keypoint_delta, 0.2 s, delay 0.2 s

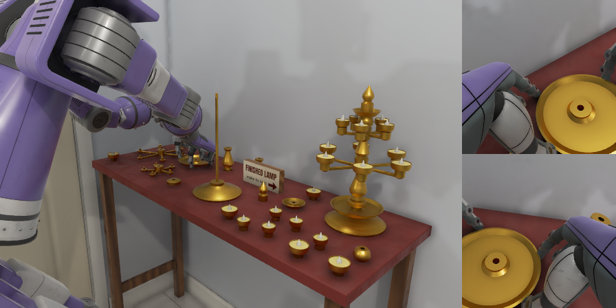R -102 417 1271, -15 95 28, 92 3 38, 34, tips 13 13 125, 21 84 126, 5 40 64, -10 38 59. L -155 416 1376, 14 95 -28, -85 -3 -52, 43, tips 14 -13 125, 22 -101 126, 6 -40 64, -10 -38 59. Base. Camera 431, 0 29 96, 100 -1 0

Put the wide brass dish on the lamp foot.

R498492502505501502497500499t505501499i501495499m500500500r500500500 L501492498503500503495500498t506497499i500498499m500500500r500500500 B500500500
